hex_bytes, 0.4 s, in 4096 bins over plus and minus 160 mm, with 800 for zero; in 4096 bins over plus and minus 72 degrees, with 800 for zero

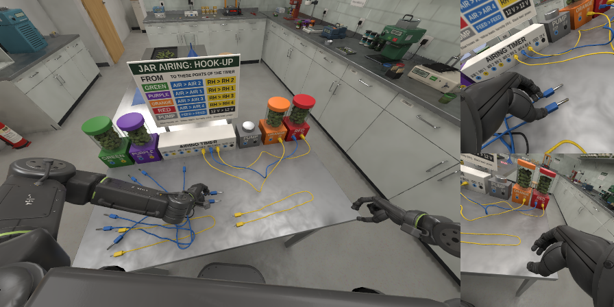R 420 511 174, -37 93 6, 16 0 99, 21, tips 12 22 104, 20 56 105, 5 56 105, -8 34 55, -18 33 50. L -98 603 267, 32 95 3, 9 0 -100, 21, tips 12 -23 105, 20 -56 105, 5 -56 105, -8 -34 55, -18 -33 50. Base. Head 4 50. Camera 651, 0 77 64, 100 0 0

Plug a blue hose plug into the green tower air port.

7FA803801800800800BD88008008008008008008008008008008008008008008008038069308037EF7F3DFD7FE7B480080283C80480285380A800800800800800800800800800800800
